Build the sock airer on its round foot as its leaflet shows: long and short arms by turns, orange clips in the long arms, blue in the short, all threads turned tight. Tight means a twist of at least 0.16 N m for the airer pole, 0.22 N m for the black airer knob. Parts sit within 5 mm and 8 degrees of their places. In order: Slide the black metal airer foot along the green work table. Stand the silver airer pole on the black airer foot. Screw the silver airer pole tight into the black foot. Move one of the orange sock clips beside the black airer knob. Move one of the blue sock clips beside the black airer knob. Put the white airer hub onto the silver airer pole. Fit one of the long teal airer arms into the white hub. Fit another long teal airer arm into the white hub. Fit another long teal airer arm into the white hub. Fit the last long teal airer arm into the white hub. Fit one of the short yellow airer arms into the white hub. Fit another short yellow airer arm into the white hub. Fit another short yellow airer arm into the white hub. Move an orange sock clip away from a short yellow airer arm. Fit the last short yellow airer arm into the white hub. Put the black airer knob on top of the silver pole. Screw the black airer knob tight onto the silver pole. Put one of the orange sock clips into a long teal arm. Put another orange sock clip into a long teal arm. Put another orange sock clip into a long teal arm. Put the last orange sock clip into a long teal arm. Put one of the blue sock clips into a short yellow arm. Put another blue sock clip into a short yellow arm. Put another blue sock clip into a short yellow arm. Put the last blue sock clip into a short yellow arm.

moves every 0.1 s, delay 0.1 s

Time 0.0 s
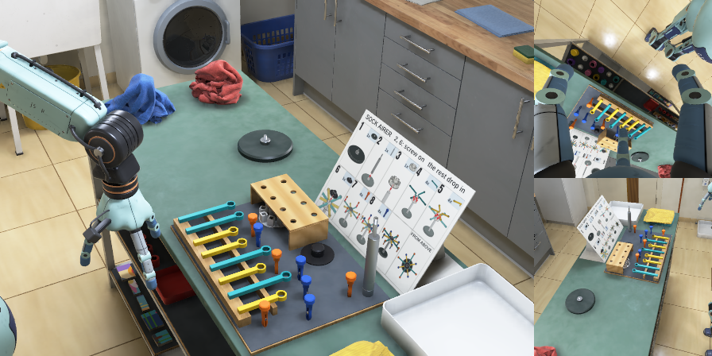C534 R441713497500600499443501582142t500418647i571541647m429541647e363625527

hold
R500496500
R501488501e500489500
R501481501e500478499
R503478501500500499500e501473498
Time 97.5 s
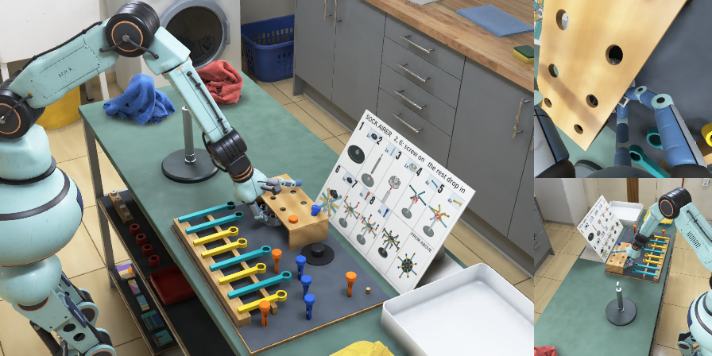C534 R501781622535592517417539459082t500383623i512506647m485508647e429653619

R500500493
R501500486499500501500
R501500482
R501500481499500502500i499502500m506497500
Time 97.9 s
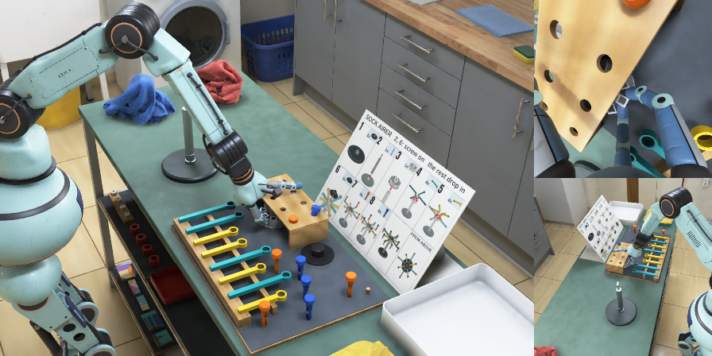C534 R501781618534592516417538459083t500383622i512506647m485508647e429653618

R500500481m509496500
R498500482500500501500i498503499
R495500482500500501500i495502498m512495498
R492501484499500501500i491502496m514495495
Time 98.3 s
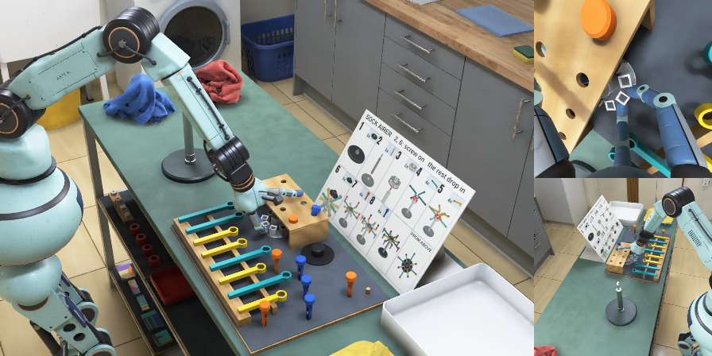C534 R501781609533593516416536459083t500383622i516507648m487506649e429654613

R490501486499500502500i487501495m513497493
R490500488
R494500492i494498499m499505498
Ri492496498m498508499
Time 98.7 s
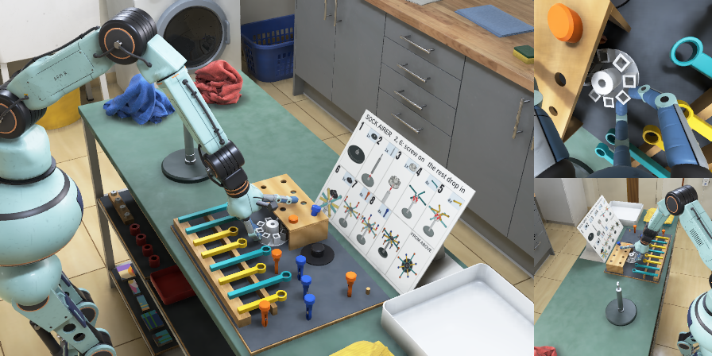C534 R497781604531594515416534459083t500383622i515509647m488504648e428653610

Ri489494497m498510498
Ri487494496m503509497
Ri503502499m493509498
Ri508505499m491506498
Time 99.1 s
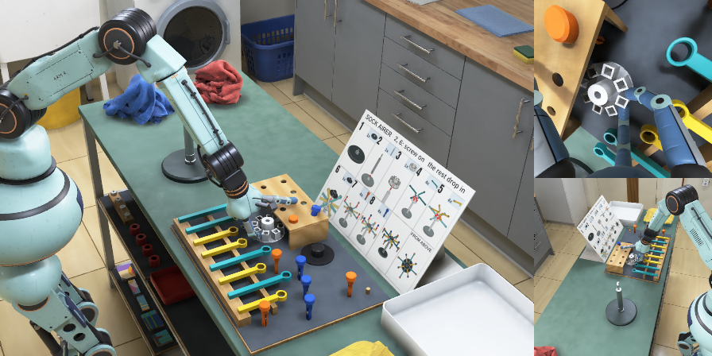C534 R497781603531594515416534459085t500383622i510505647m482513647e428653609

Ri508506499m487503499
Ri510506500m488500502
Ri511507502m496498503
Ri509504502m501497503
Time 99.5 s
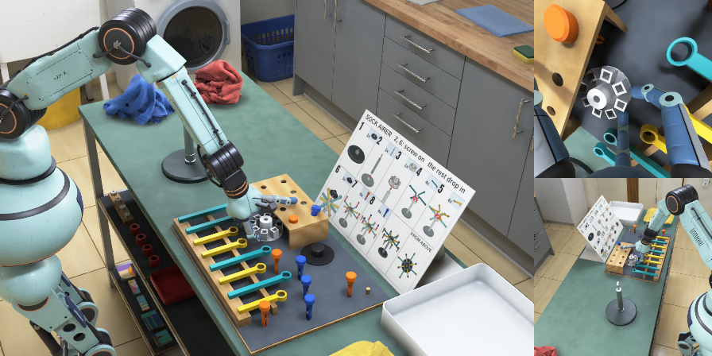C534 R497781603531594515416534459101t500383622i520512646m469517646e428653610

Rm505497502
Ri502500501
Rm502499499
Ri500501499m500501498
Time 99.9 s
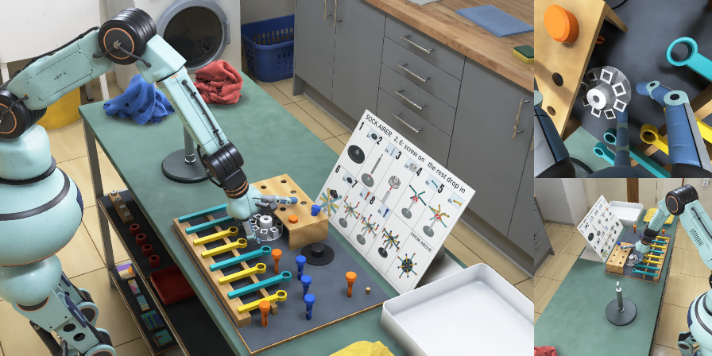C534 R497781603531594515416534459103t500383622i527515648m473514648e428653610

Ri500501499
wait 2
R500490501
R501481503i501500499
R505485512m500501500
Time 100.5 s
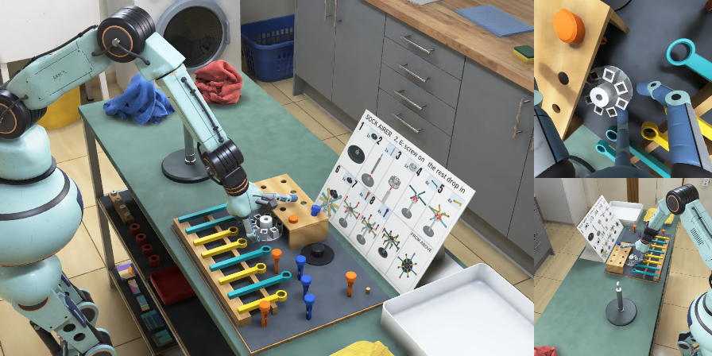C534 R497778604531594515416535459104t500383622i527516647m473515647e427652610

R510493520
R513499519
R513502513
R508502506500499500500
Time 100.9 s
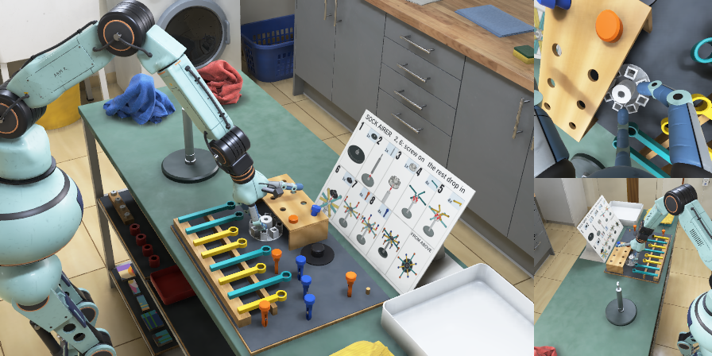C534 R501776611531594515416534459104t500383622i528516647m473516647e427650614

R503500501
hold
R500500500
hold
R502501501
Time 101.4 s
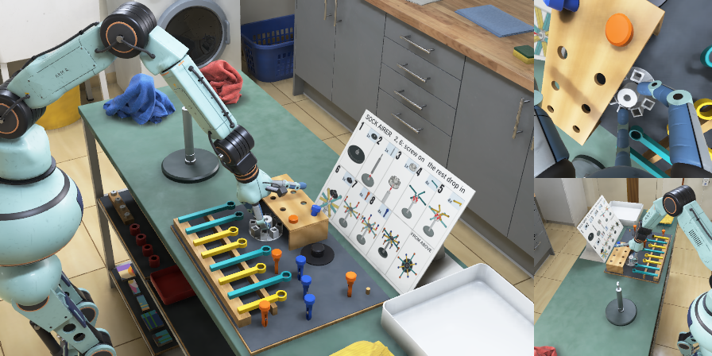C534 R503776612531594515416534458104t500383622i528516647m473516647e428651615

R504501502
R504501502
hold
hold
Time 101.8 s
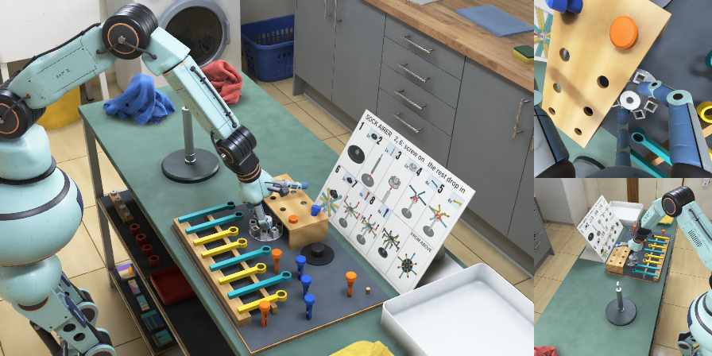C534 R504776612531594515416534458104t500383622i528516647m473516647e428652615

hold
Ri489494500m511494500
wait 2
Ri490495499m508495498
Ri486494497m511495497
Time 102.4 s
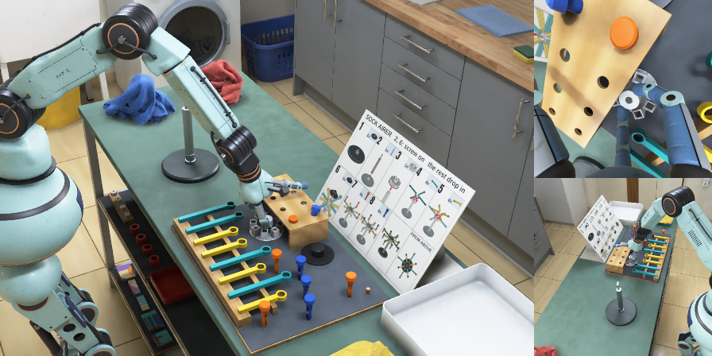C534 R504776612531594515416534458095t500383622i522511648m478512648e428652615

hold
Ri487497496m512498496
hold
Ri488499496
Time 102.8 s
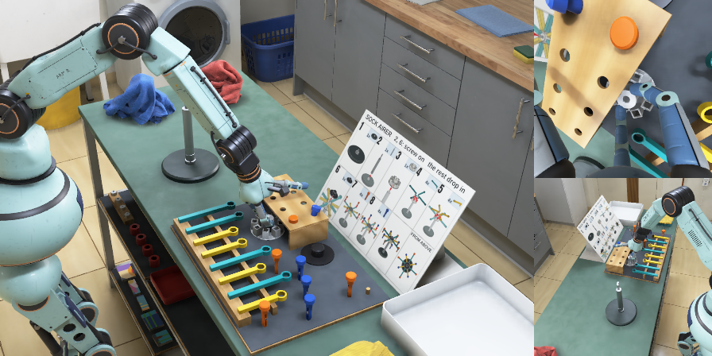C534 R504776612531594515416534458093t500383622i520508649m478509649e428652615

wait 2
R496499493
R491498486
R489498482
R489497483
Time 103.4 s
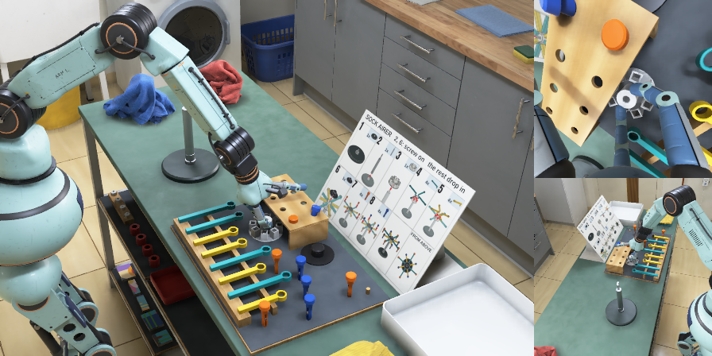C534 R502776609531594515416534458093t500383622i520508649m478509649e428651613

R493485488
R496471495
R497462501
R496458507
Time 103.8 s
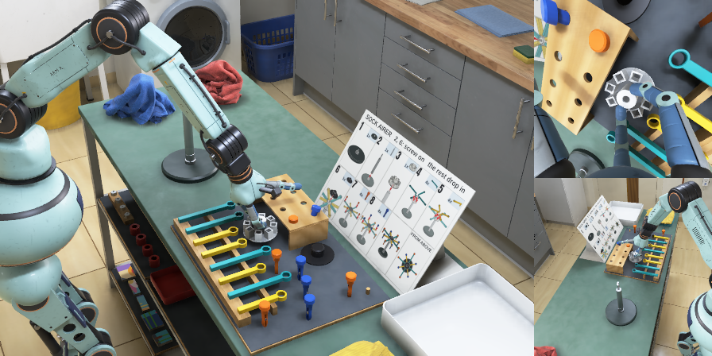C534 R499769604531594516416535458093t500383622i520508649m478509649e423646611

R489461521500498502500
R481466534501495503500
R476468543501494503500
R474471547501493503500
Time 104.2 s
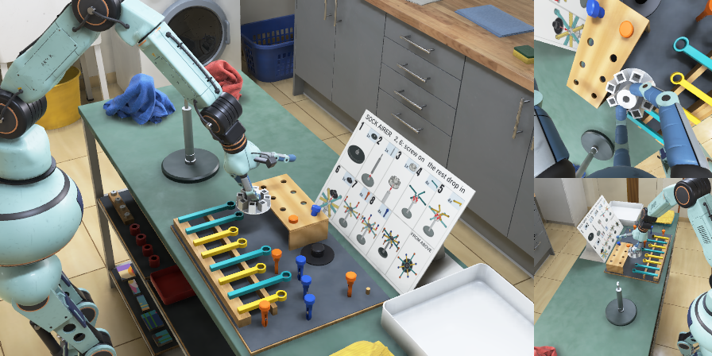C534 R494753613529594517417533455093t500383622i520508649m478509648e413635617

R474472548500492502500
R473472548500492502500
R473472548501492501500
R473472549501491500500
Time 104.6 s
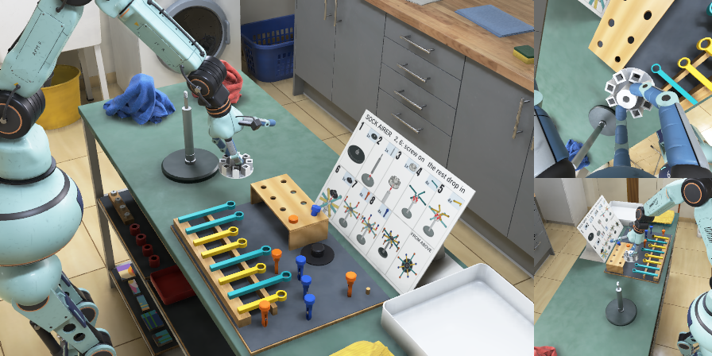C534 R482740633524595519422531446093t500383622i520508649m478509648e400625626

R473472549500490500500
R473472548500490500500
R473471549501490499500
R473472549501489498500
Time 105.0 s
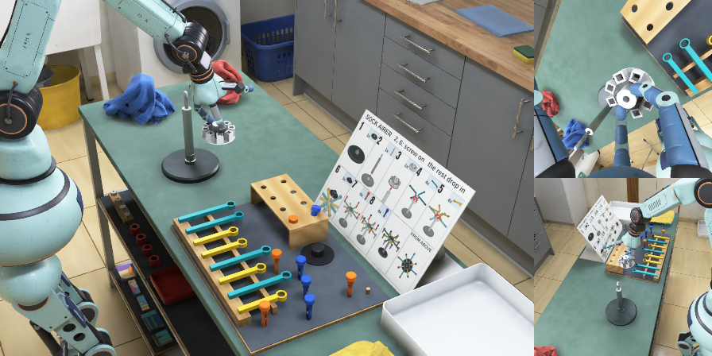C534 R471728654523595522430532436093t500383622i520508649m478509648e386618632

R472474549501488498500
R472476550502488499500
R472482551501488500500
R474488549500488501500
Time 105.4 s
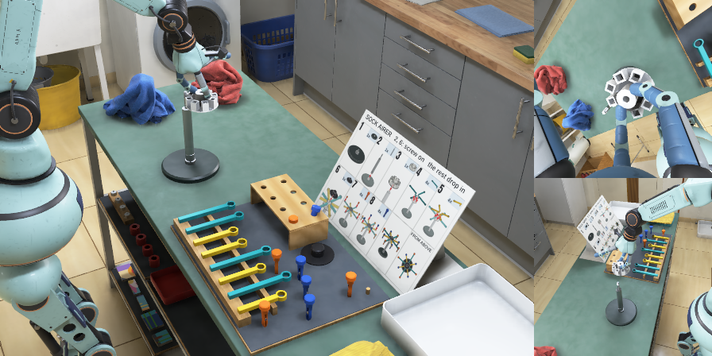C534 R458716676522594527443534426093t500383622i520508649m478509648e373614634

R479494540501490501500
R485499528501493501500
R492501514501496501500
hold
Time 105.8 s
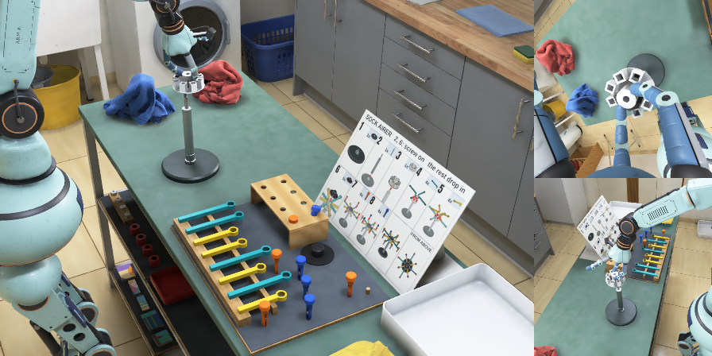C534 R449713693517594529454534418093t500383622i520508649m478509648e371614636

hold
hold
hold
R499500497
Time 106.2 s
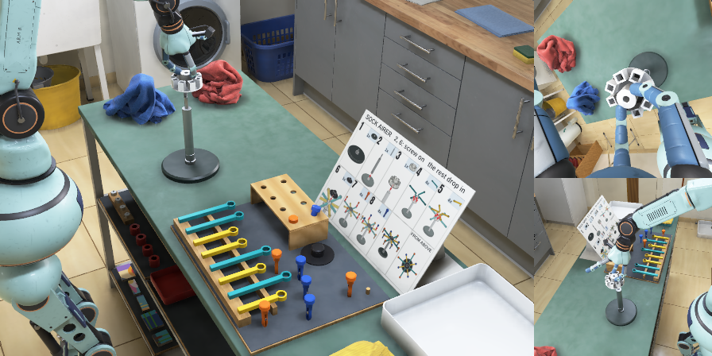C534 R448713694516594530455534418093t500383622i520508649m478509648e371614636

R498499493499500499500
R497499492
R497500493499500500500
R499500495499500500500
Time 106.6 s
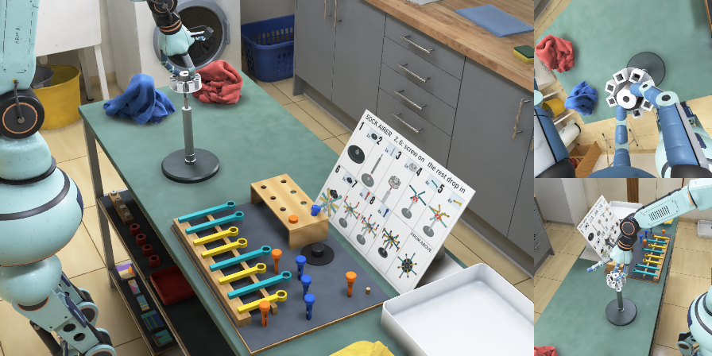C534 R447713692517594529455534417093t500383622i520508649m478509648e370613635

hold
hold
hold
hold
R500504500
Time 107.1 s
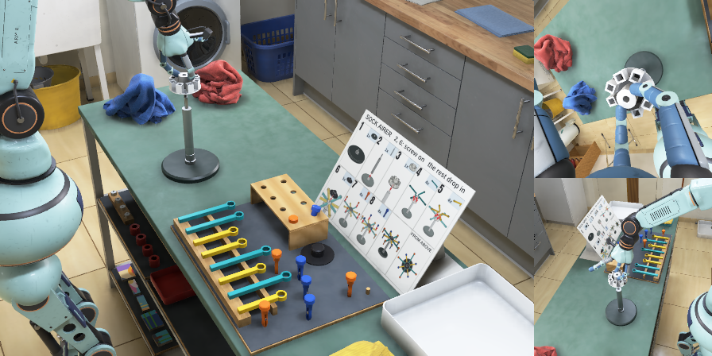C534 R447713690517594529455533417093t500383622i520508649m478509648e369613635

R500507499501500499500
R500507499
R499504500
hold
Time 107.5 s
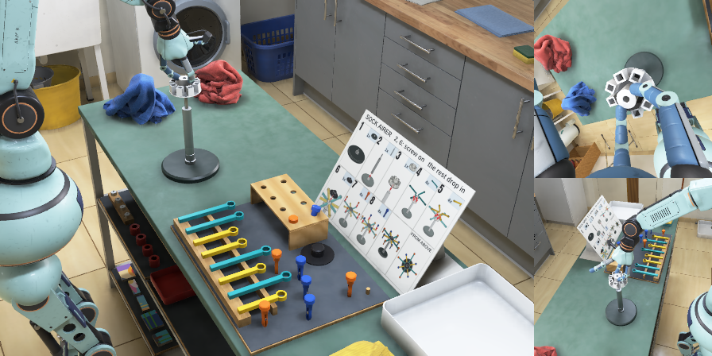C534 R447715690518594529455534417093t500383622i520508649m478509648e370613635

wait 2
R500501499
R500503499
R500504500
R500504500
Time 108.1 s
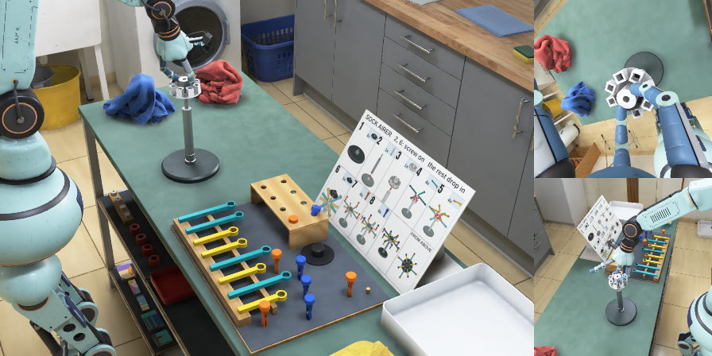C534 R447716690518594529455534417093t500383622i520508649m478509648e370613635

R500505500
R501505500
R501503500501500500500
R500501499
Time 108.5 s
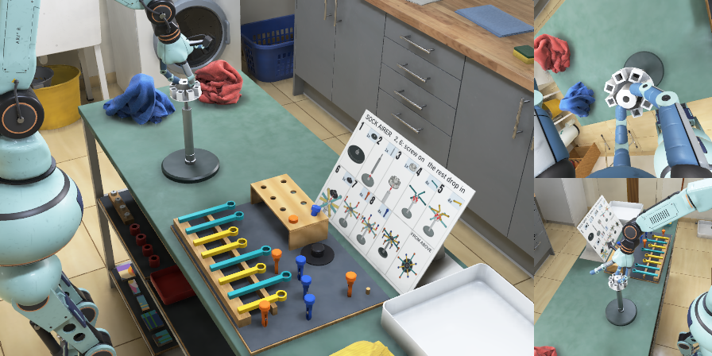C534 R447718690518594529455534417093t500383622i520508649m478509648e371614636

hold
hold
hold
R500508500
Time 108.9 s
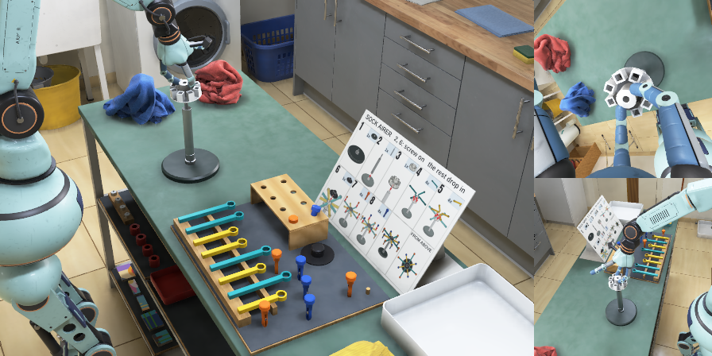C534 R447719690518594530455535418093t500383622i520508649m478509648e371614636

R501517500
R501521501499500499500
R500520500
R500515500
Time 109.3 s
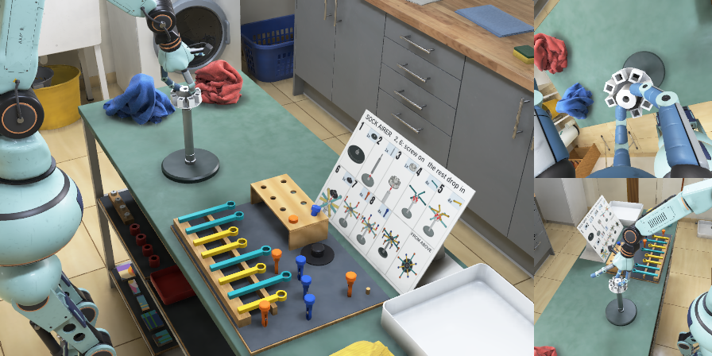C534 R447725690518594530455535418093t500383622i520508649m477509648e374615637

R500511499
R500506499
hold
hold
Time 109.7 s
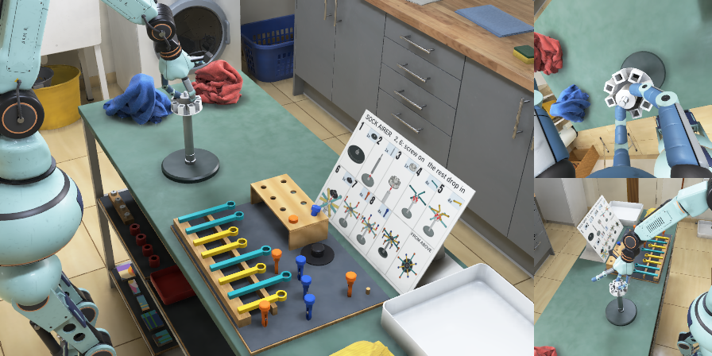C534 R447729690518594529455535417092t500383622i519508648m477508648e377616639

Rt500527521i511506500m494503500
Rt500530522i510506499m491505500
Rt500531520m489507500
R501500500t500534513i505503500m495505500
